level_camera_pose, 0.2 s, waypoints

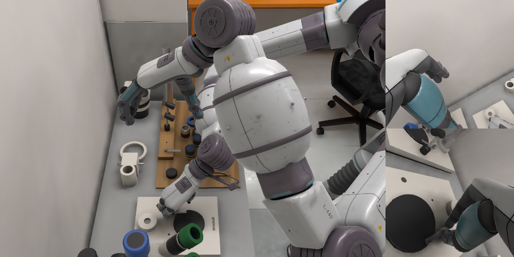R -74 996 657, -30 93 20, -74 -10 -67, 0, tips 21 44 153, 24 71 155, 9 54 81. L -63 546 601, 0 100 0, 100 0 1, 119, tips 22 14 152, 30 -130 154, 6 -130 154. Base. Camera 1893, 0 70 71, 100 0 0
R481749414470593520426490433000t500500500i500500500m500500500 L484636400500600500600500501119t500500500i500500500m500500500 B500500500

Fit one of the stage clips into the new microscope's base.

R482749414471593520425490435000t501510497i501490497m500500499 L484637400
